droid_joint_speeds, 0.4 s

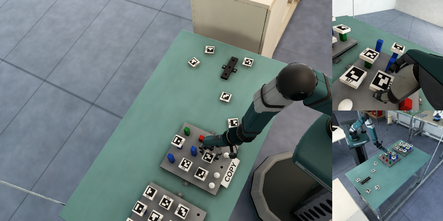R joints -44 41 130 -34 36, 390 368 93, -11 39 -91, 96 28 0, 27, tips 15 17 124, 15 73 125, 6 45 63. Torso joints 755. Base. Camera 101 644 1322, 42 -22 -88, -68 -72 -15

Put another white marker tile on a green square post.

[0.00, 0.09, -0.04, -0.04, 0.02, 0.87, 0.000, 0.000, 0.000, 0.000, 0.000, 0.000, 0.000, 0.000, 0.000, 0.000, 0.000, 0.000, 0.000]
